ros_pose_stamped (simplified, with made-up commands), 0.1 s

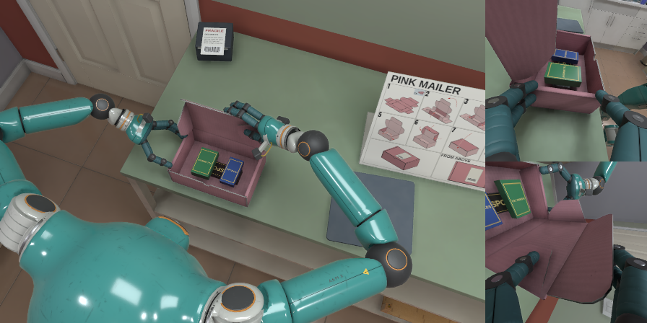R 511 -31 232, 21 88 -43, 0 44 90, 85, tips 0 -50 146, 12 55 146, -12 48 147. L 430 147 84, 5 -86 -51, -99 -11 9, 89, tips 0 54 145, 12 -50 146, -12 -55 146. Base. Camera -34 -305 1232, 39 20 -90, 41 -91 -2
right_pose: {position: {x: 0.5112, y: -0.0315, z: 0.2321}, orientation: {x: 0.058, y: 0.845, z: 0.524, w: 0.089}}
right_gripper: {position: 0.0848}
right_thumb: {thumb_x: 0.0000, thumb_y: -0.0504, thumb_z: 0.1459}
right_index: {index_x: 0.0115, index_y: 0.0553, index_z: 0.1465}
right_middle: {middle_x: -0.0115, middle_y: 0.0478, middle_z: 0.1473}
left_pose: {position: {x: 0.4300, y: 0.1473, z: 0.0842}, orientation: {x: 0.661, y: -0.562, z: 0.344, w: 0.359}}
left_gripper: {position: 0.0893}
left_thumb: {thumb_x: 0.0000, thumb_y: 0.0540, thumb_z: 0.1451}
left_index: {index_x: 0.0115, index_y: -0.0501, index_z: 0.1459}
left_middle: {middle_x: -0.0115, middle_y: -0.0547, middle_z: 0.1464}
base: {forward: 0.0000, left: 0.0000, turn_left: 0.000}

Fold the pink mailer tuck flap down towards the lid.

right_pose: {position: {x: 0.5084, y: -0.0309, z: 0.2260}, orientation: {x: -0.016, y: 0.850, z: 0.506, w: 0.147}}
right_gripper: {position: 0.0658}
right_thumb: {thumb_x: 0.0000, thumb_y: -0.0394, thumb_z: 0.1459}
right_index: {index_x: 0.0115, index_y: 0.0424, index_z: 0.1475}
right_middle: {middle_x: -0.0115, middle_y: 0.0418, middle_z: 0.1473}
left_pose: {position: {x: 0.4272, y: 0.1475, z: 0.0682}, orientation: {x: 0.667, y: -0.563, z: 0.331, w: 0.358}}
left_gripper: {position: 0.0747}
left_thumb: {thumb_x: 0.0000, thumb_y: 0.0500, thumb_z: 0.1461}
left_index: {index_x: 0.0115, index_y: -0.0489, index_z: 0.1462}
left_middle: {middle_x: -0.0115, middle_y: -0.0519, middle_z: 0.1468}
base: {forward: -0.0001, left: 0.0000, turn_left: 0.000}
